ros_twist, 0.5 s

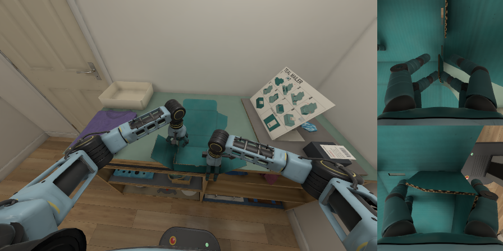R 429 -77 12, 4 1 -100, -100 0 -4, 112, tips 19 -66 131, 19 65 131, -19 66 131, -19 -66 131. L 514 97 75, 2 0 -100, 1 100 0, 36, tips 18 26 131, 19 -26 131, -19 -7 126, -19 7 125. Base. Camera 130 7 616, 68 6 -73, 9 -100 0

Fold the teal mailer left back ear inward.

right_twist: {linear: {x: 0.000, y: 0.000, z: 0.000}, angular: {x: 0.00, y: 0.00, z: 0.00}}
right_gripper: {position: 0.102}
right_thumb: {thumb_x: 0.000, thumb_y: 0.000, thumb_z: 0.000}
right_index: {index_x: 0.000, index_y: 0.002, index_z: -0.001}
right_middle: {middle_x: 0.000, middle_y: 0.000, middle_z: 0.000}
right_ring: {ring_x: 0.000, ring_y: 0.000, ring_z: 0.000}
left_twist: {linear: {x: -0.070, y: 0.010, z: -0.047}, angular: {x: 0.00, y: 0.00, z: 0.00}}
left_gripper: {position: 0.036}
left_thumb: {thumb_x: 0.000, thumb_y: 0.000, thumb_z: 0.000}
left_index: {index_x: 0.000, index_y: 0.000, index_z: 0.000}
left_middle: {middle_x: 0.000, middle_y: 0.000, middle_z: 0.000}
left_ring: {ring_x: 0.000, ring_y: 0.000, ring_z: 0.000}
cmd_vel: {linear: {x: 0.000, y: 0.000}, angular: {z: 0.000}}
